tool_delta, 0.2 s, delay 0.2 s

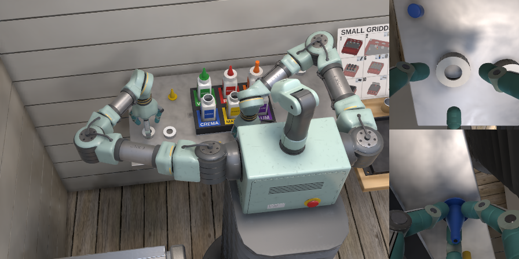R 158 1465 996, 0 100 0, -65 0 -76, 18, tips 0 -15 147, 15 9 147, -15 9 147. L -202 1440 1050, 0 100 -1, 80 0 60, 62, tips 0 39 146, 34 -19 147, -34 -20 147. Base. Camera 1497, -2 81 58, 100 2 0

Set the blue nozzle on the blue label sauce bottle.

R477501425500500501482t500512493i485491490m517490490 L500500500500500500501t500499500i500500500m501500500 B500500500
